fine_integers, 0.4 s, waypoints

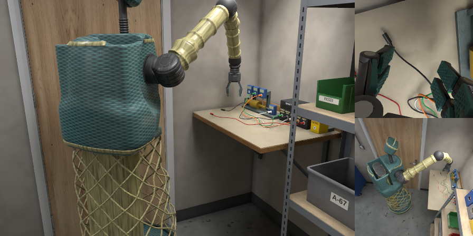R 837 -348 126, -1 0 -100, 29 -96 0, 70. Base. Camera -1252 -855 564, 88 39 -28, 41 -91 -2
83718,-34761,12554,31049,4536,-117,6957,0,0,0

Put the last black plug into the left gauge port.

82499,-30731,9911,28772,12616,-28,6957,0,-1,-8
